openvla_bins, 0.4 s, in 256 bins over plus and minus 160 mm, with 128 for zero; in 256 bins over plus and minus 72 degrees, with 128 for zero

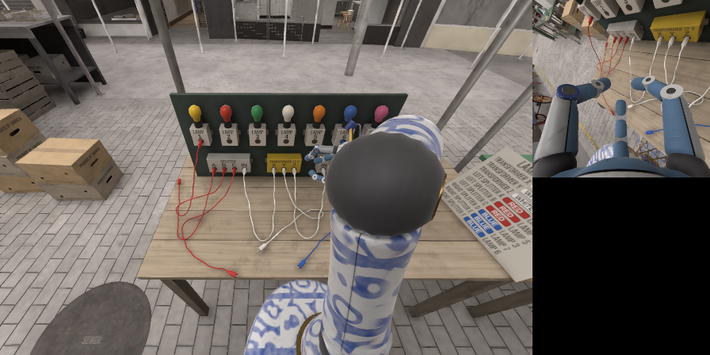R 143 -41 614, -69 7 72, 60 61 52, 36, tips 0 -26 147, 22 13 146, -23 12 147. Base. Head 0 46. Camera 774, 0 -70 -72

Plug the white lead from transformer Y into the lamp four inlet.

125 134 134 126 128 124 64 128 128 128 128 128 128 128 128 128 128 128 128 128 128
